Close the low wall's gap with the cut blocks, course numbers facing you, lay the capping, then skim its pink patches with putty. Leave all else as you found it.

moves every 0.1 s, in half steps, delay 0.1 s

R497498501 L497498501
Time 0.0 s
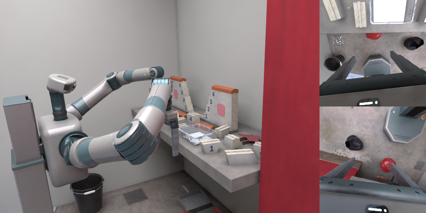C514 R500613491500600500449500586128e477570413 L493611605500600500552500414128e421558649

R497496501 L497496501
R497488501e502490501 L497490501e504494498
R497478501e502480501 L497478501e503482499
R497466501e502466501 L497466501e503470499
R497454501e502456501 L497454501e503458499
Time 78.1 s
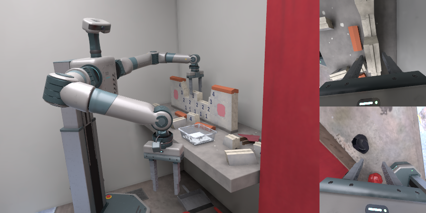C514 R497629441500600500407500537067e416534448 L565602727500600500591500541068e485530758

L463450390500472500500
L452492362499466502500e528480475
L448520345499462502500
L445536338499460502500
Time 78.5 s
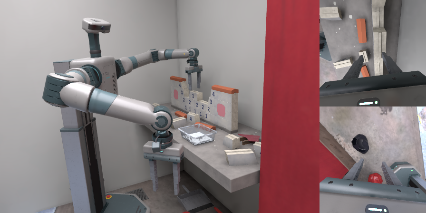C514 R497629440500600500407500537067e416534448 L561592713501600500586499551068e487526756

L443544335499458502500
L443546335499458502500
L441546334497458501500e571498429
Re504506500 L441546334497458501500e574496419
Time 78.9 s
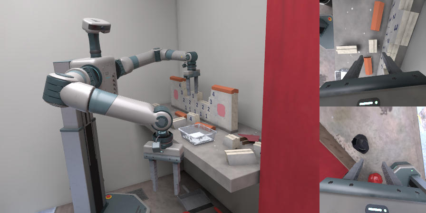C514 R497629440500600500407500537067e416534448 L554598688500600501573499568068e494525749

L443546335498458499500e577492407
L443546335498458499500
L445548336498458499500
L445550336497458501500
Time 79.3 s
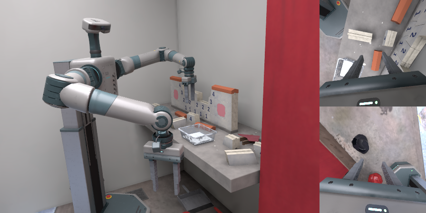C514 R497629440500600500407500537067e416535448 L546606663501600501556499583068e506524736

L448566349497462501500
L457590376497468501500e563540388
L467604413497478501500
L480598450
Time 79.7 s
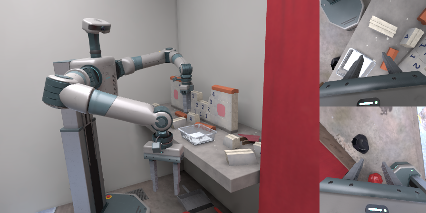C514 R497629440500600500407500537067e416535448 L538615639500600501538499592068e517527719

L489574476
L495542492
L497520501
hold
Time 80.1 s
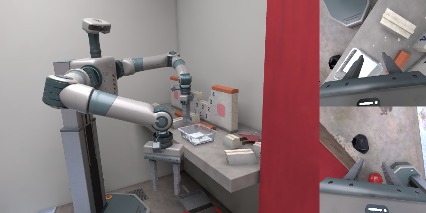C514 R497629440500600500407500537067e416535448 L536628632500600500534500594068e521534712

hold
hold
hold
L499498502 B500500502
B500501510
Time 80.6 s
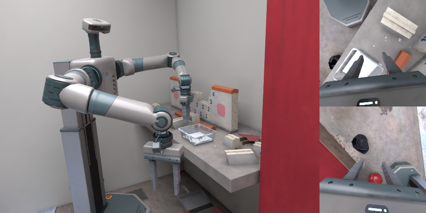C514 R497629440500600500407500537067e416535448 L536629632500600500533500594068e521534712

B501503521
B502505533
B503506544
B503507555
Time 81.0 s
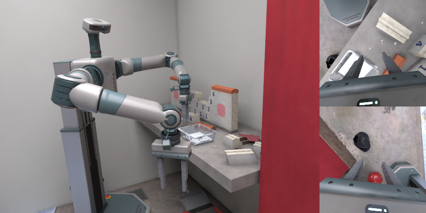C514 R507630447500600501405500532067e425535450 L535629641500600500528500596068e516534720

B503508564
B503509571
B503510576
B503511579
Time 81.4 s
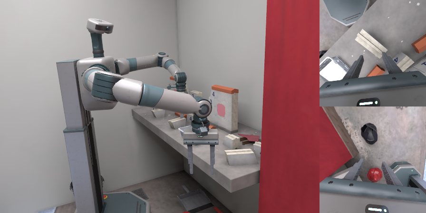C514 R537629473500600500401500515067e456535461 L531629669500600500511500599068e498534743

B504511581
B504510581
B504510579
B503510575
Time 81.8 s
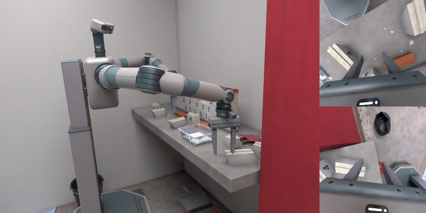C514 R568629514500600500400500492067e492535484 L517629703500600500488500599068e468534768

R496496500 B503509569
B502508561
B502507552
B502505542
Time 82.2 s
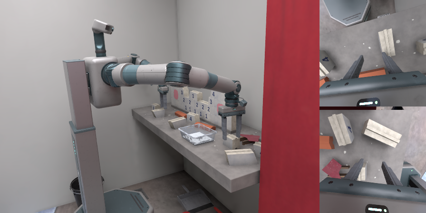C514 R587629555500600500404500472067e518535510 L498629730500600500468501595068e437534783

B502504531
B501502518
hold
hold
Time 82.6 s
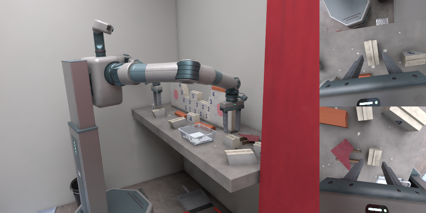C514 R593629575500600500407500463067e529535524 L488629741500600500459501591068e422534788

hold
hold
hold
hold
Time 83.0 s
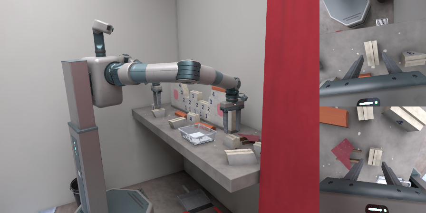C514 R593629575500600500407500463067e529535524 L488629740500600500459500591068e422534788

hold
hold
R495504490500502500500 L502510497
R492516483 L506526494500502500500
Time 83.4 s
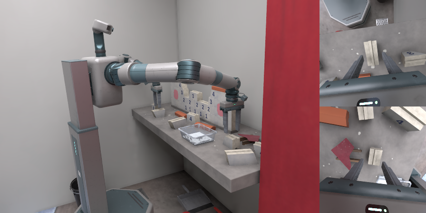C514 R593629575500600500407500463067e529535524 L488629741500600500459500591068e422534788

R493542481 L505552496
R496568488e509530508 L502572497
R497574493 L499572497
R498566499 L498562499
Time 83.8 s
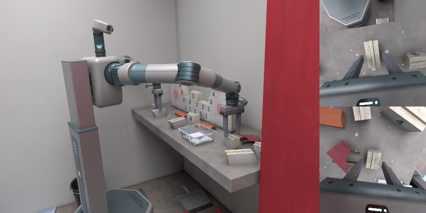C514 R592636573500600500407500464067e529537524 L489637740500600500460500592068e424538787

R497542501 L498538499
R497520501501500498460 L497520501500500500460
R497504501500500500460 L497506501500500500460
R497498501500500500460 L497500501500500500460
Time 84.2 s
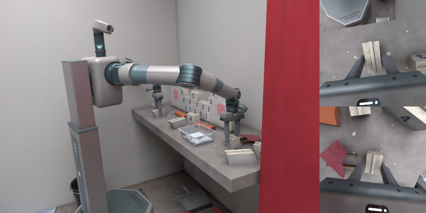C514 R592643573500600500407500464049e530541525 L489643740500600500460500592049e426543787

R497498501500500500490 L497500501500500500490
R497498501500500500490 L497500501500500500490
R497498501500500500490 L497498501500500500490
R497494501 L497496501
R497478501 L497482501
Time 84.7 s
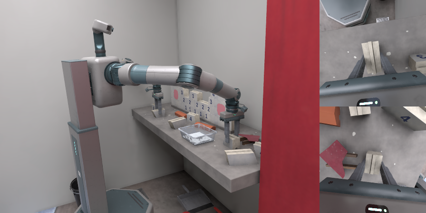C514 R592643573500600500407500464049e530541525 L489643740500600500460500592049e425543787

R496454502 L497460501
R494412513500492500500e499492494 L497420501e494450501
R487378528500478500500e492468490 L500382500501498498500e489428503
R476368565500446500500 L511352502501492498500e491412499
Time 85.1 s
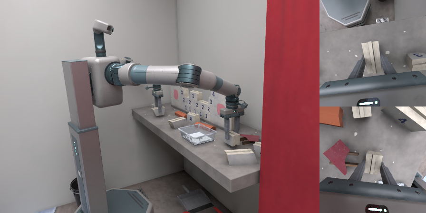C514 R592636573500600500407500462049e529540524 L489637740500600500460500592049e425541787

R464380603500414500500 L523340505500484500500e497410493
R455408637498386499500 L544342509500468500500e513414482
R449432657498370499500 L570350513499452502500e532422471
R445448666500362500500 L597366518500432500500e554432458
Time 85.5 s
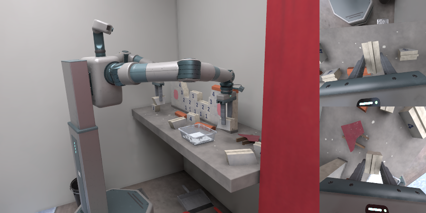C514 R587619588500600500432500426049e530534526 L493614741500600500451500587049e423527787

R443454670500360500500 L617382521500418500500e573444447
R443456670502358501500 L634404523500406500500e591456434
R442456671502358501500 L647422526501398498500
R442458671502356501500 L656436527501392498500
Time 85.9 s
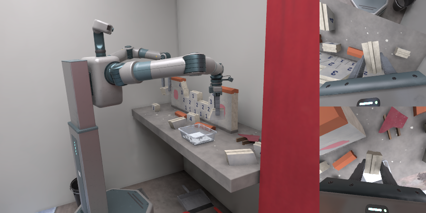C514 R579612614500600500500500400049e538529538 L512596744499600499419500559049e433517780

R443458670500358500500e549474630 L657442528502390497500
R447460660500366500500e541472627 L648450527502396497500
R450464648500378500500e534476623 L635456526502404497500
R451464639500384500500e528480621 L620464523503414499500
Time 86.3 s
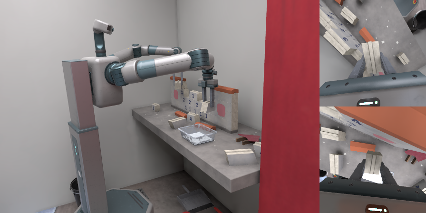C514 R571607639500600499567499426049e545525557 L535588748499600499400499506049e449515766

R450464643502380501500e524484628 L606474519503424499500
R448462651502372501500e519486639 L588490515503436499500
R448460659500368500500e514490648 L559514511502456497500
R448460654500372500500e507494644 L532528509502474497500
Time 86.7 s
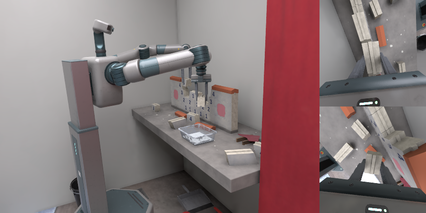C514 R564602661500600500598500480049e549521575 L552584751499600499406499467049e465517749

R455466628501394498500e502496621 L510526506
R465474594500422500500e498496591
R478484554501454498500
hold
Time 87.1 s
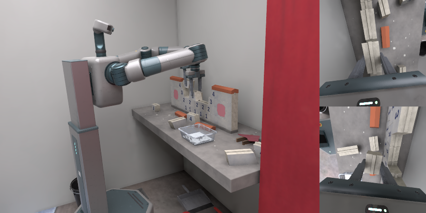C514 R558597680500600499594500534049e549520594 L555588753500600500408500460049e469521744

hold
hold
hold
hold
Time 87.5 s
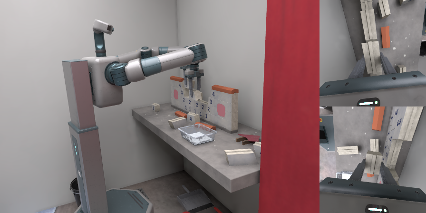C514 R557597682500600500592500540049e549519597 L555588752500600500408500460049e469521744

hold
hold
L491496499
L489496498
hold
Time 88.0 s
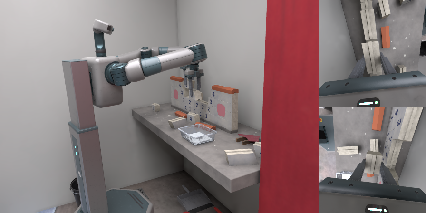C514 R557597682500600500592500540049e549519597 L555588752500600500408500460049e469521744

hold
hold
hold
L494516501
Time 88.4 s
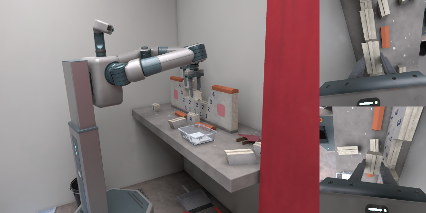C514 R557597682500600500592500540049e549519597 L555588752500600500408500460049e469521745

L494536501
L493564503
L494582501
L493586500
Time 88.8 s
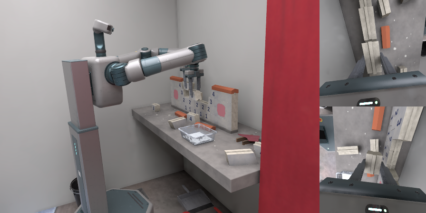C514 R557597682500600500592499540049e549519597 L555594752500600500408500460049e469523746

L494578499
L494560499500500500500
L496542500
hold
